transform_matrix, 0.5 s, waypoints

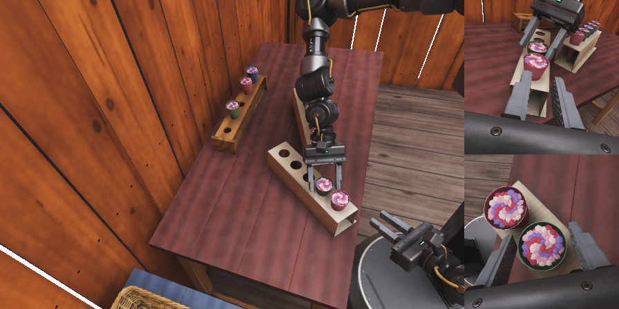R 401 -177 124, 14 58 -80, 97 -24 0, 63. L 332 -15 169, 33 -92 -21, -94 -33 -2, 24. Base. Camera 684 295 899, -5 -66 -75, -97 22 -12
right matrix: 0.189 0.972 0.140 0.401 0.779 -0.235 0.582 -0.177 0.598 -0.001 -0.801 0.124; gripper: 0.063
left matrix: 0.055 -0.943 0.329 0.332 -0.201 -0.333 -0.921 -0.015 0.978 -0.016 -0.208 0.169; gripper: 0.024
base: 0.000 0.000 0.000

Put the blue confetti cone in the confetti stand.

right matrix: 0.321 0.916 0.242 0.402 0.734 -0.402 0.548 -0.237 0.599 0.002 -0.801 0.186
left matrix: 0.055 -0.944 0.324 0.332 -0.201 -0.329 -0.923 -0.016 0.978 -0.015 -0.208 0.170
